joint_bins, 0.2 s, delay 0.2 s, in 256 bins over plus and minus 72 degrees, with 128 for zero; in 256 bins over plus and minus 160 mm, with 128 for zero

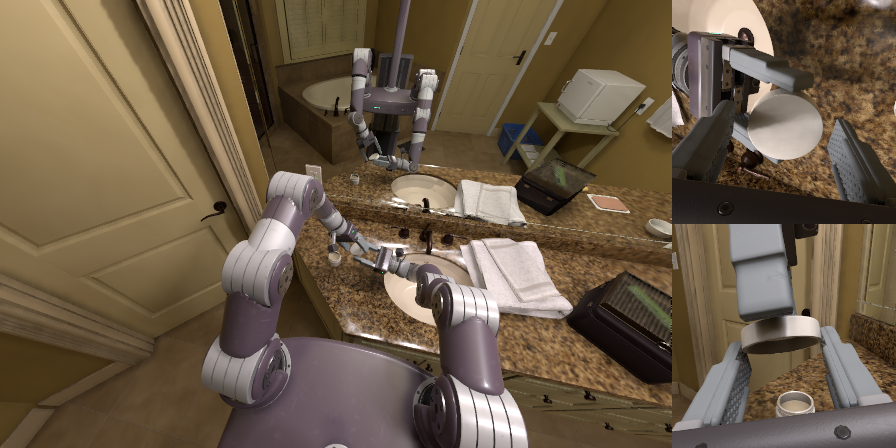R joints 0 83 48 17 -78 -94 -158, 522 28 1028, 13 98 17, 97 -16 17, 57. L joints -4 46 20 82 54 40 -54, 519 43 1053, 5 -52 -85, 23 83 -50, 76. Torso joints 889. Camera 20 16 1762, 64 14 -76, 21 -98 0

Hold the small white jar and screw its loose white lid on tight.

128 128 128 128 128 128 128 206 128 128 128 128 129 128 127 128 128
